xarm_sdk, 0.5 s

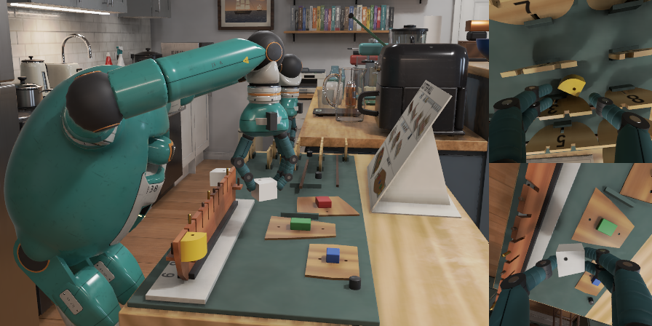R 473 -360 125, 1 -1 -100, 88 48 0, 34, tips 0 -25 145, 12 26 146, -12 26 146. L 462 254 68, -1 0 -100, 20 98 -1, 55, tips 0 37 145, 12 -35 147, -12 -35 147. Base. Camera 597 -1305 384, -16 96 -23, 99 17 0
right.set_servo_cartesian([472.8, -359.6, 125.2, 179.9, 0.8, 118.6])
right.set_gripper_position(226)
right.move_thumb(0.0, -25.1, 145.2)
right.move_index(11.5, 25.6, 146.3)
right.move_middle(-11.5, 25.6, 146.2)
left.set_servo_cartesian([461.6, 254.5, 67.7, -179.6, -0.4, 168.5])
left.set_gripper_position(369)
left.move_thumb(0.0, 36.6, 145.4)
left.move_index(11.5, -35.2, 147.0)
left.move_middle(-11.5, -35.2, 147.0)
base.move(0.0, 0.0, 0.0)

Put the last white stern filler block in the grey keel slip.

right.set_servo_cartesian([432.3, -246.0, 151.8, 180.1, 0.2, 156.8])
right.set_gripper_position(128)
right.move_thumb(0.0, -13.0, 141.9)
right.move_index(11.5, 15.9, 144.0)
right.move_middle(-11.5, 16.4, 143.9)
left.set_servo_cartesian([461.6, 254.5, 67.8, -179.6, -0.4, 168.5])
left.set_gripper_position(373)
left.move_thumb(0.0, 36.4, 145.5)
left.move_index(11.5, -35.6, 147.0)
left.move_middle(-11.5, -35.6, 147.0)
base.move(0.0, 0.2, 0.0)
